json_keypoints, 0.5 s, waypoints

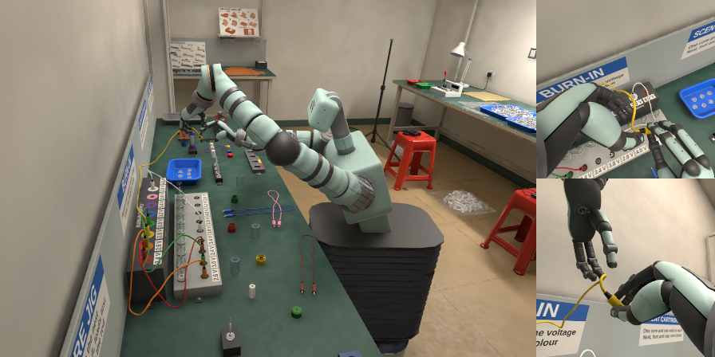R 644 66 318, 89 28 -35, 44 -43 79, 7, tips 11 26 105, 19 46 105, 4 45 105. L 654 101 361, -14 -53 -83, -91 -26 32, 30, tips 13 -18 104, 20 -60 105, 5 -61 105. Base. Camera 423 1214 747, -1 -89 -45, -100 -2 5
{"right": {"points": [536.5, 32.7, 360.4, 637.9, 71.6, 307.6, 649.7, 60.2, 328.8], "thumb": [11.2, 26.0, 104.7], "index": [19.1, 45.9, 105.4], "middle": [3.9, 45.0, 105.0]}, "left": {"points": [670.6, 164.6, 461.1, 630.9, 94.2, 368.9, 676.3, 107.1, 353.0], "thumb": [12.7, -18.2, 104.4], "index": [20.1, -60.4, 105.2], "middle": [5.4, -60.9, 105.4]}, "base": [0.0, 0.0, 0.000]}

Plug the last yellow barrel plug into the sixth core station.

{"right": {"points": [536.5, 33.1, 358.7, 639.3, 70.2, 308.1, 648.3, 61.7, 324.2], "thumb": [11.2, 44.0, 98.7], "index": [17.3, 36.5, 101.2], "middle": [4.6, 38.2, 102.1]}, "left": {"points": [670.5, 164.4, 461.2, 630.7, 94.2, 368.9, 676.4, 107.0, 353.0], "thumb": [12.8, -18.1, 104.4], "index": [20.2, -60.8, 105.1], "middle": [5.4, -61.0, 105.3]}, "base": [0.3, 0.6, 0.000]}
